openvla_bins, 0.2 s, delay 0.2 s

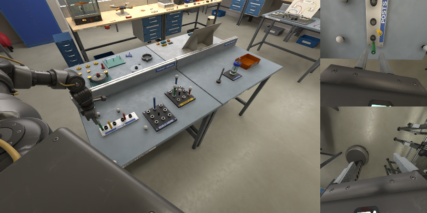R 603 303 271, 0 66 75, 85 39 -35, 110. L -373 80 801, 0 66 75, 37 69 -62, 32. Base. Head 32 49. Camera 778, 0 -66 -75

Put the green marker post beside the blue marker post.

128 128 128 128 128 128 255 128 133 133 128 128 128 73 128 128 128 128 128
